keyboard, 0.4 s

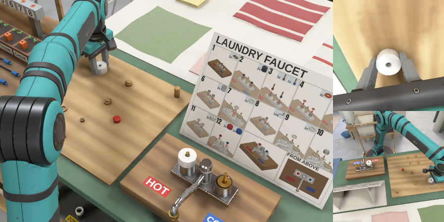R -214 847 1010, 0 100 0, -58 0 -82, 42. Camera 873, 0 72 69, 100 0 0

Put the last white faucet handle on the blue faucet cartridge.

> d1 r22 s1 x11
